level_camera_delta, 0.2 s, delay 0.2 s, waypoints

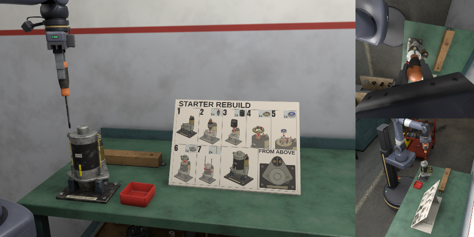R -343 111 903, 0 100 0, -24 0 97, 31. Camera 495, -1 27 96, 100 2 0

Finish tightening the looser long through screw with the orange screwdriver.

R519483496500408500491
